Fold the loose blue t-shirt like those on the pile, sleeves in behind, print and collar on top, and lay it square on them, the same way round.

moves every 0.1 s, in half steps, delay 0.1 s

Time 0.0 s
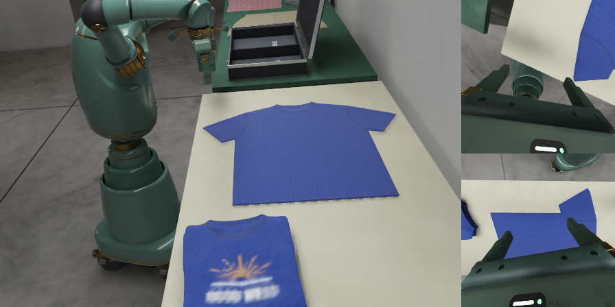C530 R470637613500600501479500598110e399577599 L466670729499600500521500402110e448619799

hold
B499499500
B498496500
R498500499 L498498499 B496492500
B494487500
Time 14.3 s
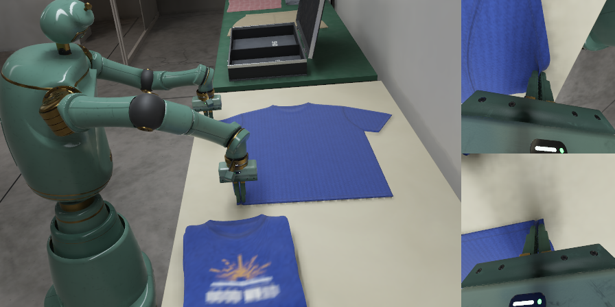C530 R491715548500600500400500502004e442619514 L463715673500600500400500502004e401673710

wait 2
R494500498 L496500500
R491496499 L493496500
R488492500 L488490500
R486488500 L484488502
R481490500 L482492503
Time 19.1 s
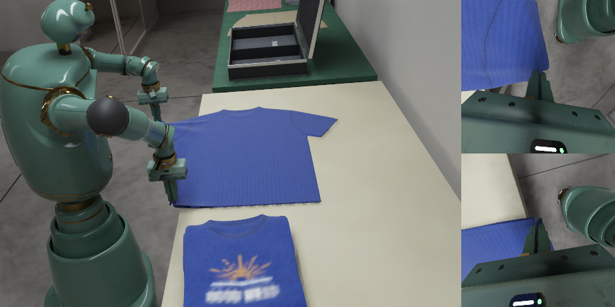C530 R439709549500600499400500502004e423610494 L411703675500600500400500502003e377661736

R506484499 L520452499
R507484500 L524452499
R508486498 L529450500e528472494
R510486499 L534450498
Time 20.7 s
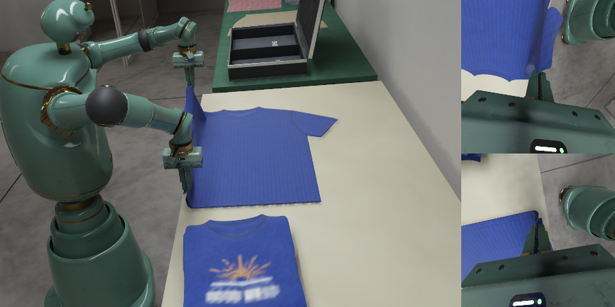C530 R451700549497600500400497502004e423605496 L450670674496600500400496502003e405635724

R518500497499500509500 L562502500501500506500
R517502499499500509500 L557506501500500507500
R517502499501500510500 L552510500500500507500
R514502500501500510500 L549514498500500507500
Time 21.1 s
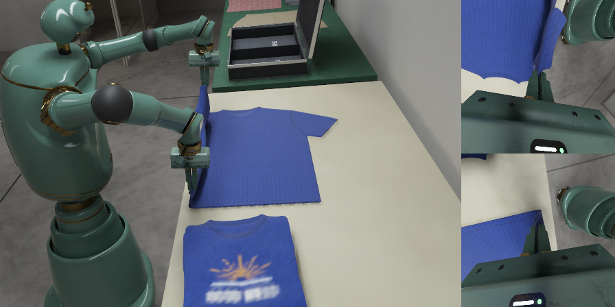C530 R456700549491600500400491502004e426605499 L465670673490599500401490502003e413632715

R513504499502500508500 L544516498502500508500
R510504499500500507500 L539516499503500507500
R510502499500500507500 L536514499501500506500
R509504501500500507500 L531516501500500504500
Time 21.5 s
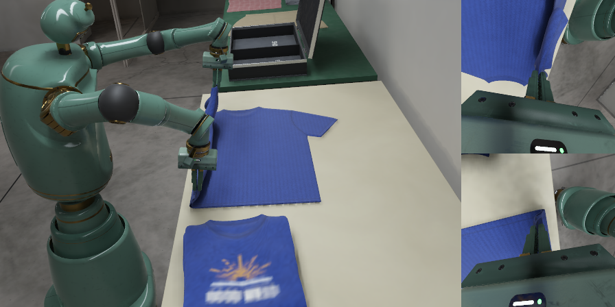C530 R459701548484599500401484502004e429606502 L475673673483599500401483502003e419632703

R507504500501500506500 L526516500500500504500
R506502499500500504500 L520514499501500503500
R506500499 L514510500501500503500
L507506500
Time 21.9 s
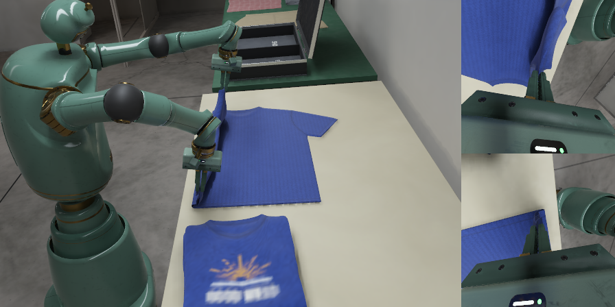C530 R461702548480598500402480502004e431607504 L481676673480598500402480502003e423633693

L502502501502500501500
hold
R498500499
hold
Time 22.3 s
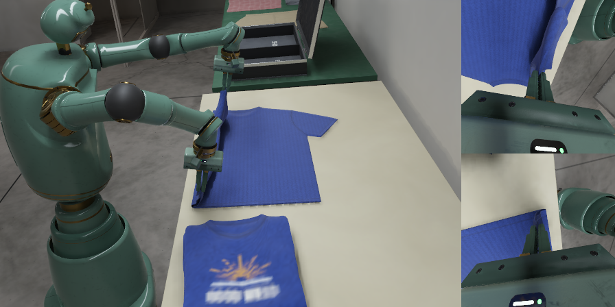C530 R462702548480598500402480502004e432607504 L482677673479598500402479502003e424633690

hold
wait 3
R499498502 L496500502
R497498505 L492500505 B501499498
R495498508501498503500 L489498510500498500500 B503499496
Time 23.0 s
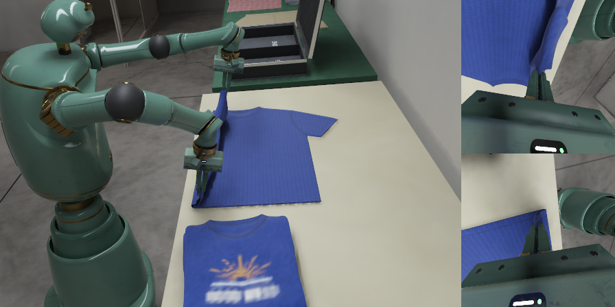C530 R462702549480598500402480502004e432607504 L482677673479598501402479502003e424633691

R495500508 L485498512 B505499495
R494500513500498500500 L480500516500496500500 B506498493
R491500518500496500500 L475500520 B507498491
R489498521500494500500 L469498523499496502500 B508497489
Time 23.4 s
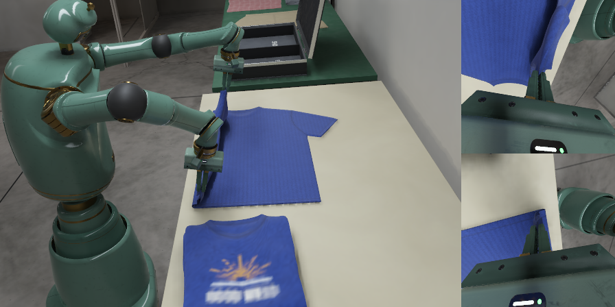C530 R462702549479598501402479502004e433607504 L482677673480598501402480502003e425634696

R489498524500494500500 L465498528499494502500 B510497487
R488500526500494500500 L462500530499494502500 B511496485
R486500529500494500500 L459500533499494502500 B512496484
R485498531500494500500 L456498536499494502500 B513496484
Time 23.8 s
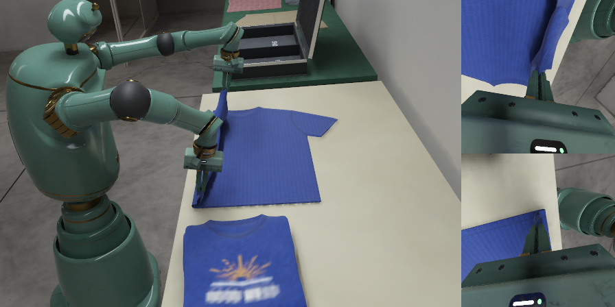C530 R461702549479598500402479502004e435606503 L482677673480598501402480502003e428634703

R484498532500494500500 L452498538499492502500 B513495483
R483498534500492500500 L451500540499492502500e460506558 B514495481
R483500534502492501500 L448498540502492501500e460506555 B515495480
R483500537502492501500 L447498542502492501500 B516495480
